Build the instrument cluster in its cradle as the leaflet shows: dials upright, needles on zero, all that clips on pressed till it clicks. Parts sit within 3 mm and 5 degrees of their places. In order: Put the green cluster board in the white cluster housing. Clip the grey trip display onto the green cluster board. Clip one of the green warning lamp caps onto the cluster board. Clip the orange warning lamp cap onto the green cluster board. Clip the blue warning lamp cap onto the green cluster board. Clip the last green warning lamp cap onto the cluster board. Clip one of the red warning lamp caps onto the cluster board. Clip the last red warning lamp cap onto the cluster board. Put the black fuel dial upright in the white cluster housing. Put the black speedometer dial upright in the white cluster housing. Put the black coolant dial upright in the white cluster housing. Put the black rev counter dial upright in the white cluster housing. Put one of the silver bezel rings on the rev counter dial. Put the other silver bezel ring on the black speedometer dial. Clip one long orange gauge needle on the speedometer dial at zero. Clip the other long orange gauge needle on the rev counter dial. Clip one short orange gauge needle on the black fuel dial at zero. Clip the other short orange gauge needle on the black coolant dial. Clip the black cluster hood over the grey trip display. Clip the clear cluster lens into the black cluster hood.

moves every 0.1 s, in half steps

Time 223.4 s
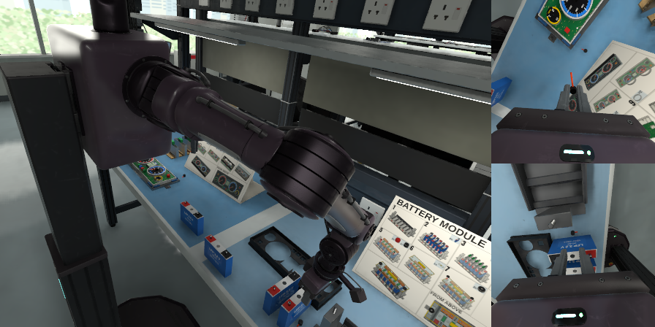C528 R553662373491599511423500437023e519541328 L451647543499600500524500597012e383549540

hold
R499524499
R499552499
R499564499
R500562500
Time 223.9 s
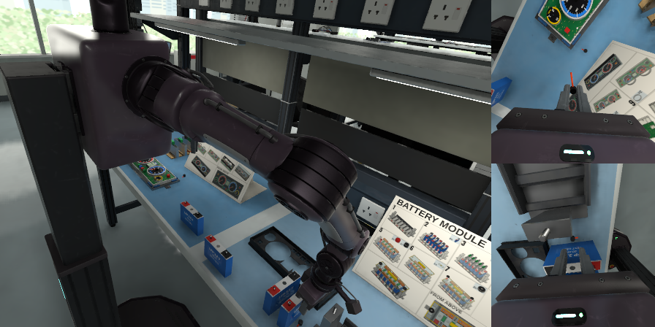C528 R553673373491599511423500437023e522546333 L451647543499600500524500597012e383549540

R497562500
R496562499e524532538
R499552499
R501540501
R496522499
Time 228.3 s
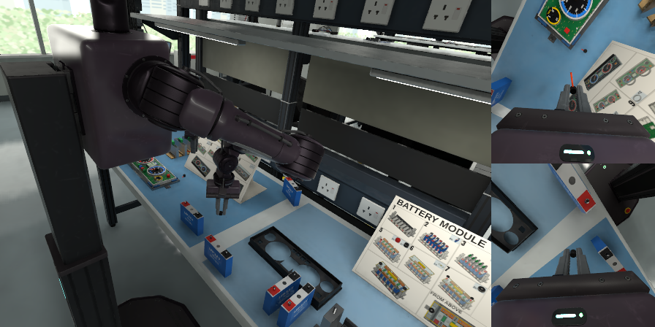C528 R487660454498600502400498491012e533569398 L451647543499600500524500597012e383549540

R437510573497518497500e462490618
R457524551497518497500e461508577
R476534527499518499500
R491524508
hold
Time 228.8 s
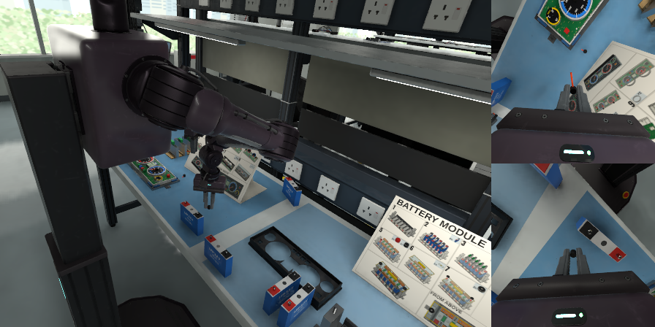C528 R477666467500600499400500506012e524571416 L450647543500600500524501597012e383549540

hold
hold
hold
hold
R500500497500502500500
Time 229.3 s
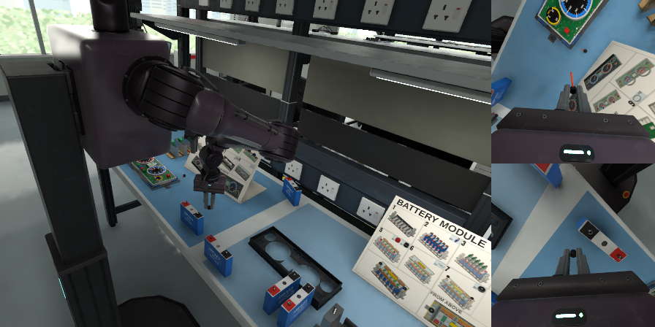C528 R477666467500600500400500506012e524571416 L451647543500600500524500597012e383549540

R501500496
hold
hold
hold
hold
B500504500
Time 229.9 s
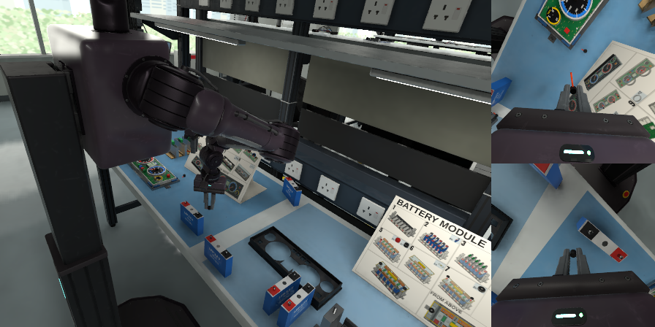C528 R477666467500600500400500507012e524571416 L451647543500600500524500597012e383549540

B499511500
B498520500
B498527500
B498534500
B497540500
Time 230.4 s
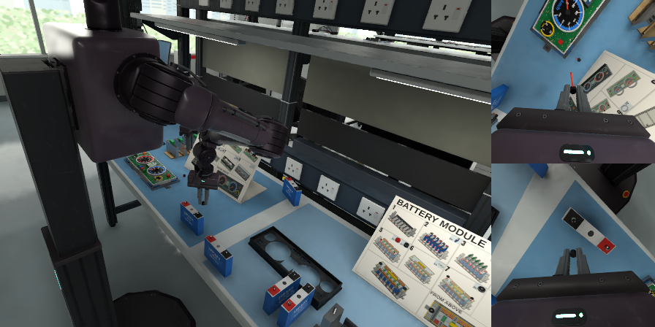C528 R469666475500600500400500507012e516571424 L442647551499600500524500597012e375549548

B497546500
B497550499
B496553499
B496555500
B496557500
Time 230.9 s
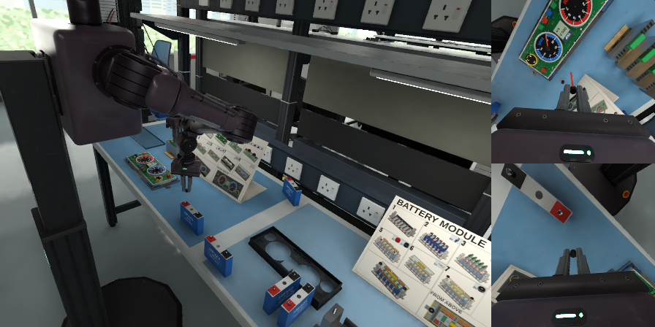C528 R449666494500600500400500507012e496571444 L422647571499600500524500597012e355549568

B496557500
B495556500
B496553500
B496551499
B497546499
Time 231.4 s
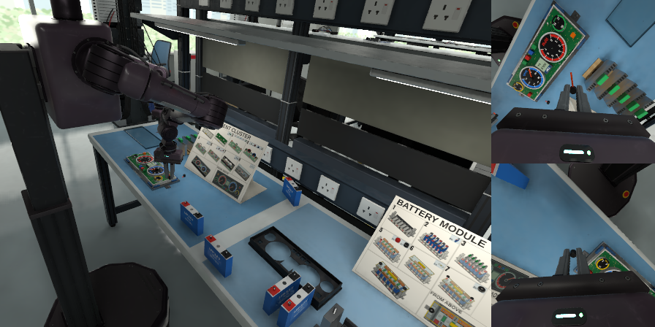C528 R427666516500600500400500507012e474571465 L400647592500600500524500597012e333549589

B497541500
B498535500
B498529500
B498521500
B499513500
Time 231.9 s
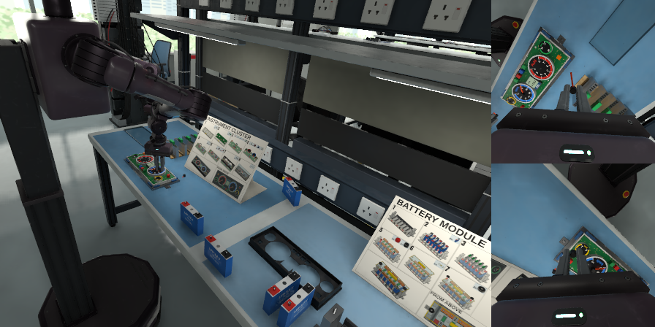C528 R414666529500600500400500507012e461571477 L387647605500600499524501597012e320549602

B500505500
hold
hold
hold
R496498499
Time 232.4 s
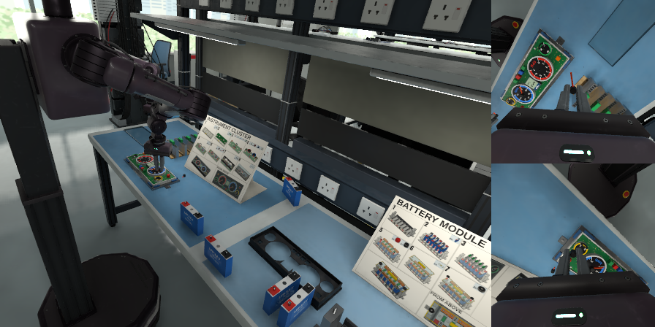C528 R414666529500600500400500507012e460571478 L387647605499600500525500597012e320549603

hold
hold
hold
hold
hold
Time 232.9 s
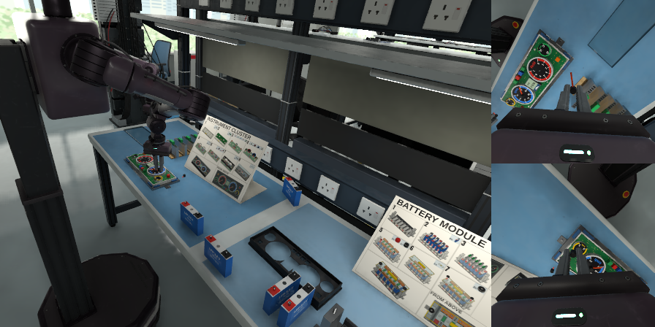C528 R413666529500600500400500507012e460571478 L387647606500600500524500597012e319549603

R491514508510500499500 L496516479
R484530521518500499500 L490536459
R483532522518500499500 L488550442
R484526518516500499500 L488554436501502499500
R491514508511500500500 L488556433
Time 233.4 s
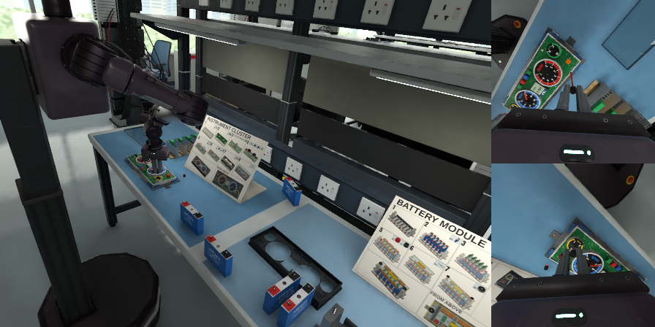C528 R410673534501599512400500507012e459575477 L385658595500600500525500597012e320554602

L488556433500502500500
L489556435
L489552441
R500500500 L492540452
L493528465501502499500
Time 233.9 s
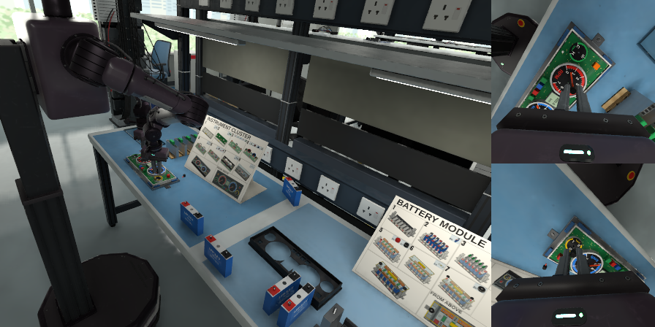C528 R410674534501599514400500507012e459575476 L382672579499600500526500597012e323563600

R499498499 L496516479e510506499
hold
hold
hold
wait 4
L501498496
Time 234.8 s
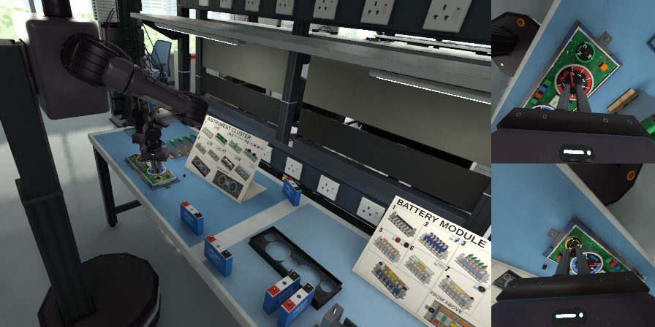C528 R410673535501599514400500507012e459575476 L381675577500600501527500596012e324563600

hold
hold
hold
L500504500499500501500
L501512501
L501514499
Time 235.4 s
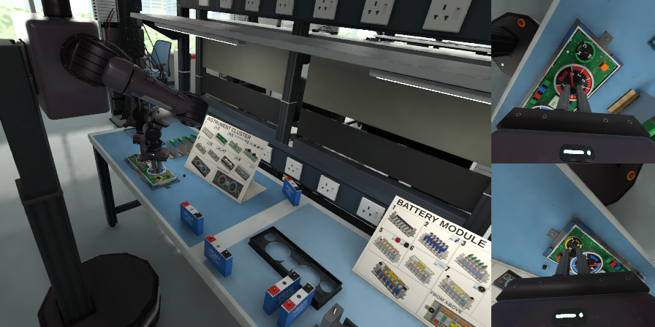C528 R410673535501599514400500507012e459575476 L382676577499600500527500596012e325564599

L500512497
L500510497
L499510499
L499506499
L499506499
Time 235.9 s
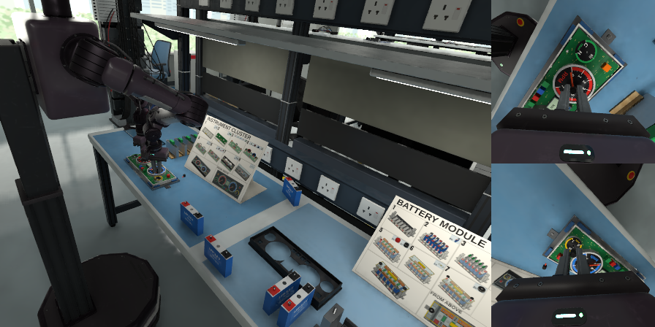C528 R410673534501599514400500507012e459575476 L382678577499600500527500596012e326565599

hold
hold
L499500499
L499494499
hold
L499494499
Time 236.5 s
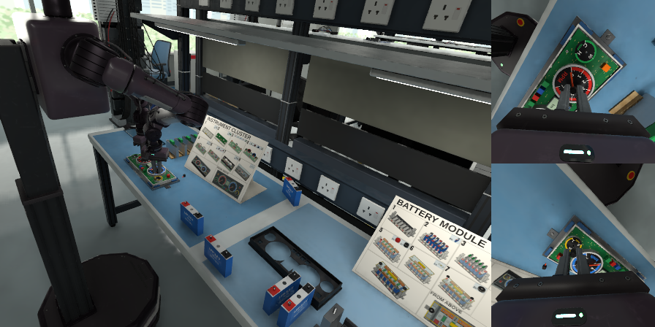C528 R410673535501599514400500507012e459575476 L382678577499600500527500596012e325565599

L499498499
L499500499
L499506499
L499508499
L500506497
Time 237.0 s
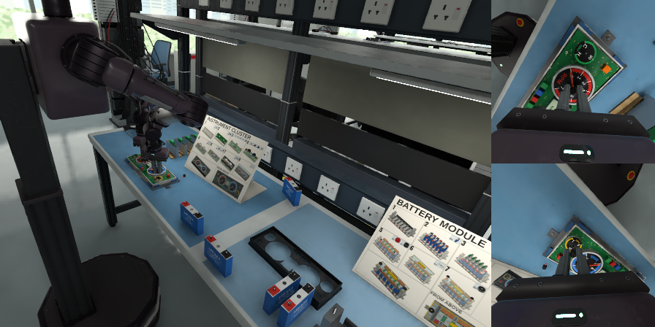C528 R410673535501599514400500507012e459575476 L381679577499600500527500596012e325566599

hold
hold
hold
L500504497
L500508497
L500510497
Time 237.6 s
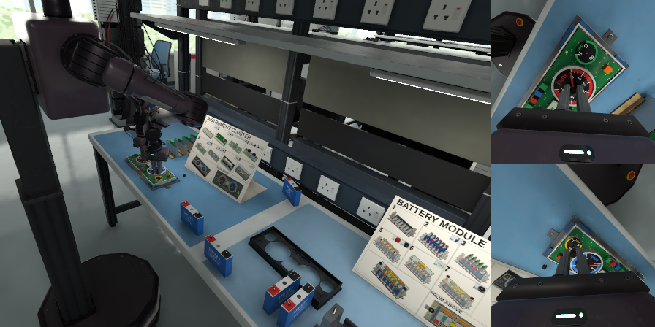C528 R410673534501599514400500507012e459575476 L382680577499600500527500596012e326566599

L500512497
L499514499
L500510497
L500502497
L500494497
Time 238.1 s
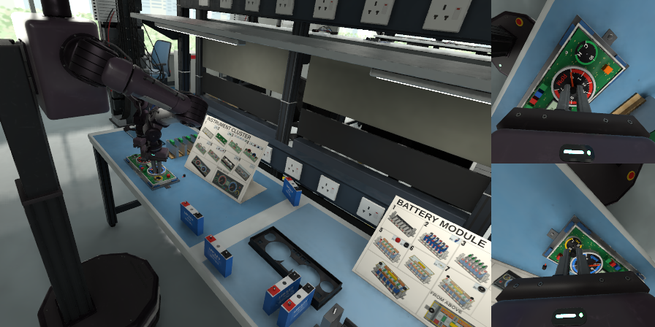C528 R410674535501599514400500507012e459575476 L381681577499600500527500596012e326567598

hold
L500494497
hold
hold
hold
hold
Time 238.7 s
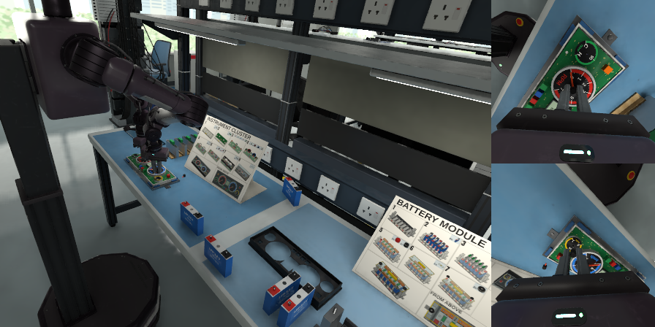C528 R410673535501599514400500507012e459575476 L382680577499600500527500596012e325566599

L500500497
L500502497500500500510
L500500497500500500508
hold
hold
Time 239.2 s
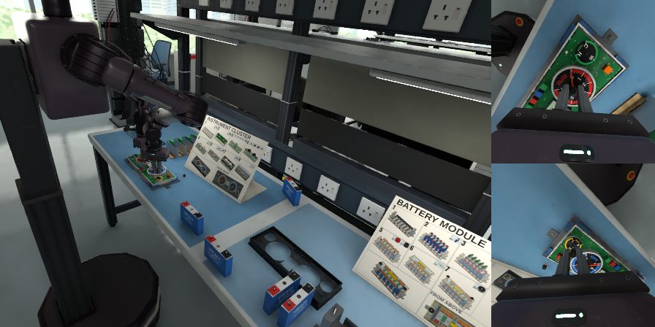C528 R410673534501599514400500507012e459575476 L382681577499600500527500596021e326567598

hold
hold
R501498493 L499494499
R519494473497500500500 L504472496500506500500
R540492452494500500500 L517452492500514500500
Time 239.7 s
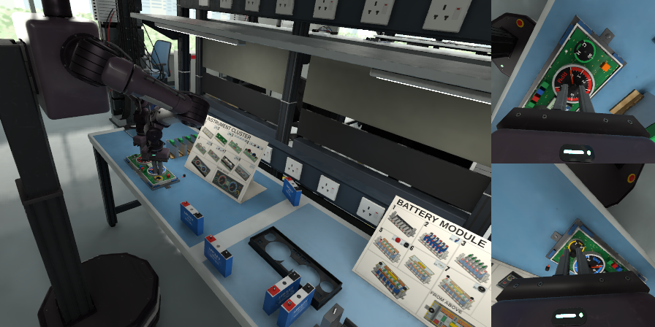C528 R412673531501599512400500507012e460575474 L383677577500600500530500595020e325566599

R556488437494500500500e536474451 L543462481500532500500e541486505
R563486427492500500500e539468442 L567484471500550500500e574498498
R564486423490500501500e534468438 L578494468500558500500e586504491
R563488424490500501500e530470434 L578498468500560500500
R560486427492500500500e526468435 L577498467500562500500
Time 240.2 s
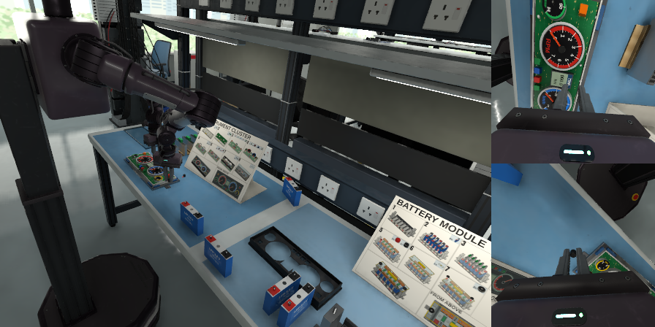C528 R430669511500600505400500507012e470567457 L402673569499600500572501569020e343564598

R556486431492500500500 L577498467500562500503
R546488444494500500500 L575500468500560500500
R534492458496500499500 L577500470499560499500
R519496476 L574502470499560499500
L570508471500558497500
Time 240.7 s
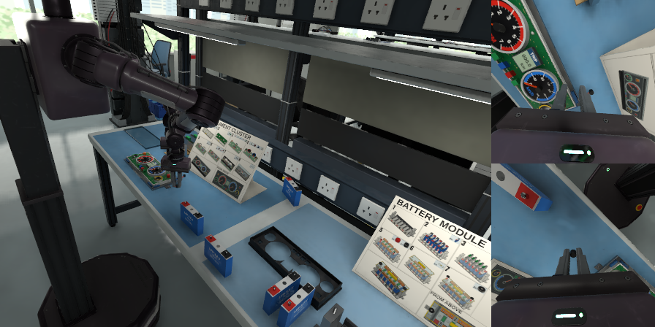C528 R440667500500600501400500507012e473561444 L423674561499600499598501518023e365564589

L565514475500558497500
L558516476501556499500
L545518481501546499500
L530516488499534499500
L513510493499518499500
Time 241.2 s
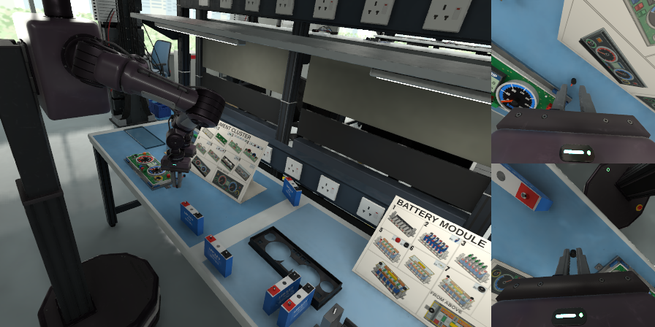C528 R440667500500600501400500507012e473561444 L436679556499600499597500475023e379565576

hold
hold
L499498501
hold
hold
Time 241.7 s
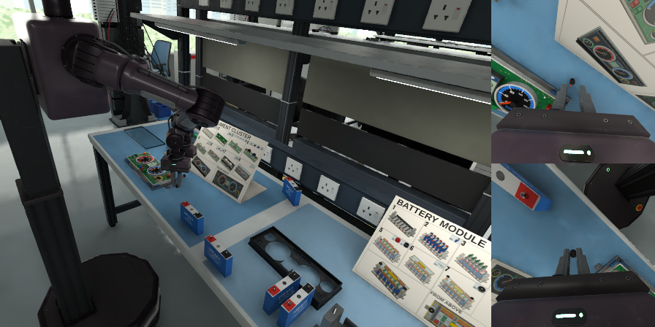C528 R439667500501600501400500507012e473561444 L437679556500600499597500475023e380566575

hold
hold
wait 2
L494498500
R496498501 L493498501
hold
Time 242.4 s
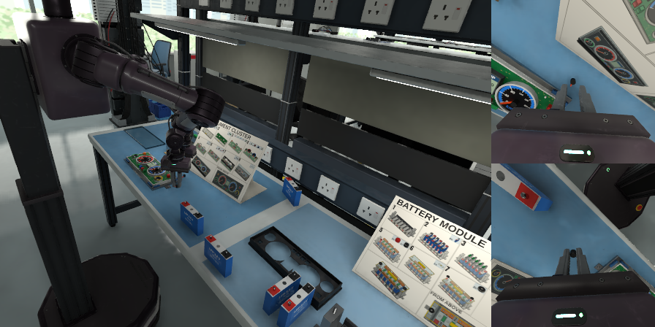C528 R439667500500600501400500507012e473561444 L436679556500600499597500475023e379566576

L497498500500502500500
hold
hold
L497508500501508499500
L497520500501516499500
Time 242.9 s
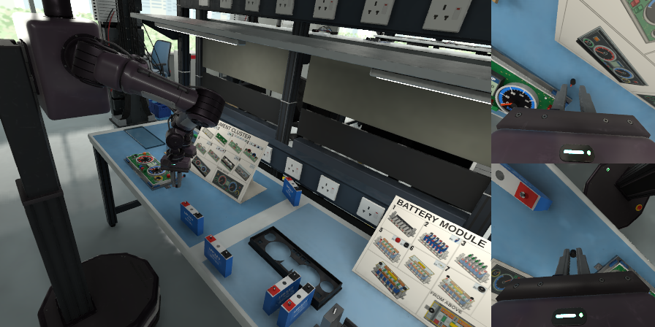C528 R439667500500600501400500507012e473561444 L436680556500600500596500472023e379566575

L497526500500520500500e513506479
L499526501500518500500
L499528501501512499500
L497532500
L496520499
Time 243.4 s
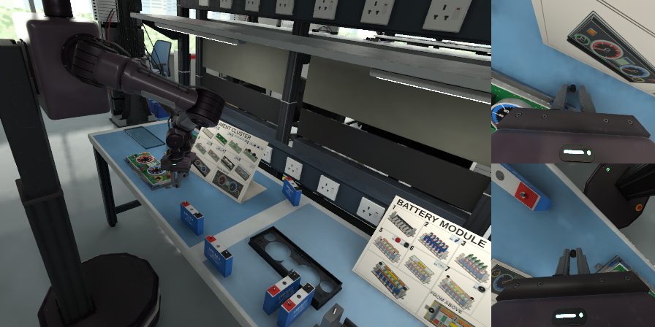C528 R439667500500600501400500507012e473561444 L436687556500600500591500460023e382569570

hold
hold
hold
L499498501500500500477
hold
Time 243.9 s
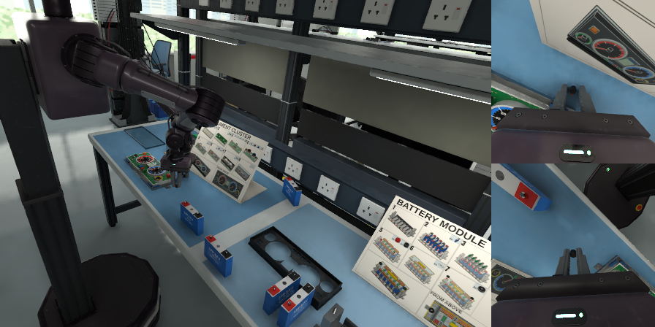C528 R439667500501600501400500507012e473561444 L436689556500600500591500460023e382570570

hold
hold
hold
hold
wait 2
R479504524501500501500 L487470504500506500500
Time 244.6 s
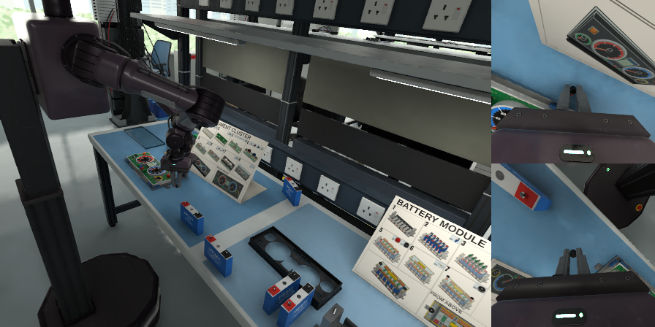C528 R439667500501600501400500507012e473561444 L436689556500600500591500460012e382570570

R457508548504500501500 L474442508500512500500
R443510565507500499500e484526569 L449436522500524500500
R436510572509500497500e480526573 L423448533500536500500
R433510574507502499500e473530572 L409466539499540501500e440458567
R433510574508502500500e467530569 L405480537499542501500e429476559
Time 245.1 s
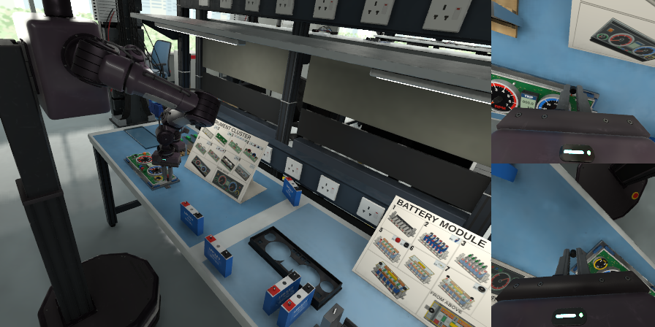C528 R425670518501600506400500507012e468569462 L421675563500600501578500437012e370557588

R436512572508500500500e466528565 L404490539499540501500e420488553
R443510567508500500500e464524561 L402498540500538500500e416492546
R453508555507500499500 L404500539500538500500e412494539
R464506541507500499500 L404498539500538500500e408494532
R479502521 L404500539500538500500e404498525
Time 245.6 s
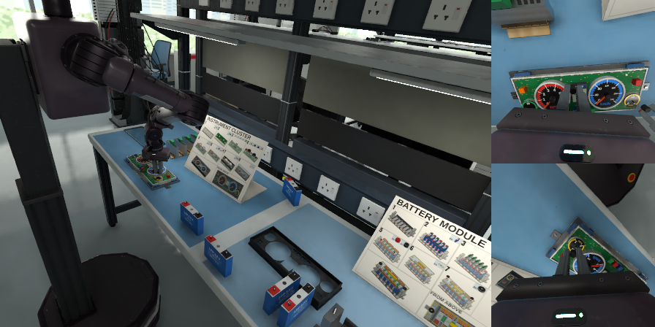C528 R410673535501599513400500508012e459575477 L394674574500600500549500413012e346554600

L404500536500538500500e397500518
L406500536500538500500e397500509
L413498535500536500500e401496502
L426498528500530500500e424494497
L446498522501522501500
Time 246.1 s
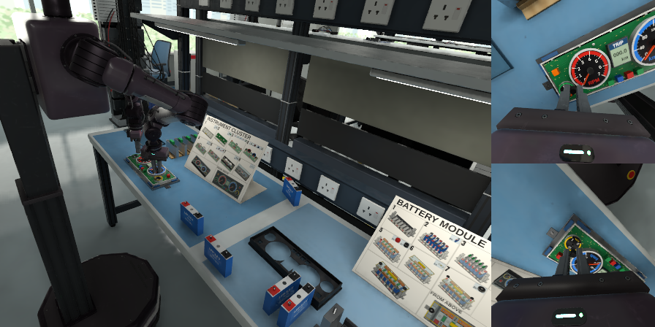C528 R409673535501599514400500508012e458575477 L370674584501600500518500402012e318553602

L472500511501512501500
L491500503500504500500
L499498499
hold
hold
hold
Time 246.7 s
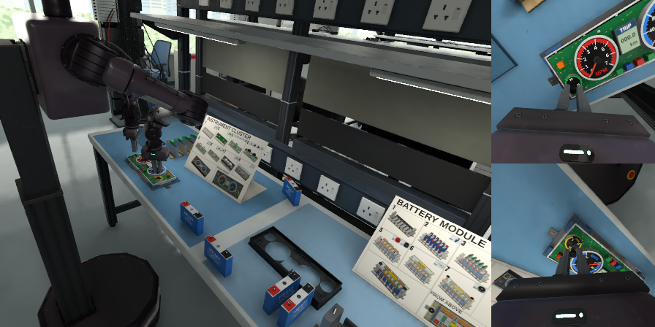C528 R410673535501599513400500508012e459575477 L366675586501600500512500401012e315552602

hold
R501500496 L501498496
hold
R501500496 L501498496
hold
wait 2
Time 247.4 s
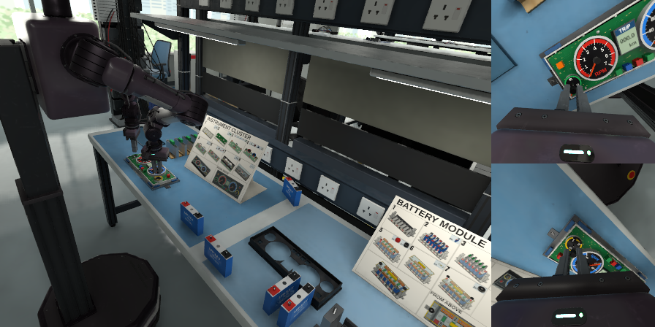C528 R410674535501599513400500508012e459575477 L366674586501600500512500401012e315552602

L500506497
L501512499
R500498497 L500512497
L500512497
L500512497
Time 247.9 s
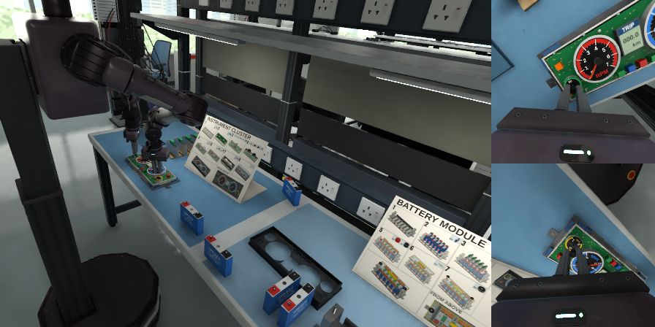C528 R410673535501599513400500508012e459575477 L366678586500600500512500401012e317553602

L500510497
hold
L500504497
hold
hold
L500498497
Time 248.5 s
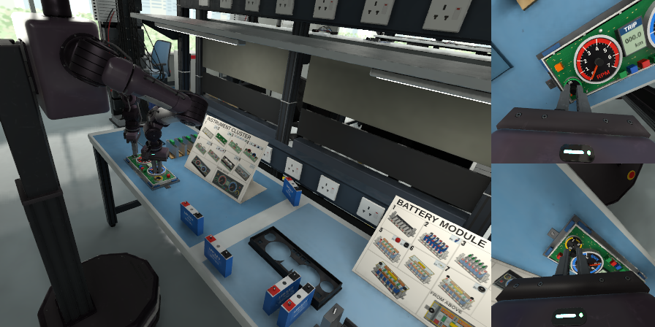C528 R410673535501599513400500508012e459575477 L366678586500600500512500401012e317554602

L500494497
L499492499
L497494497
L497498497
L499502499
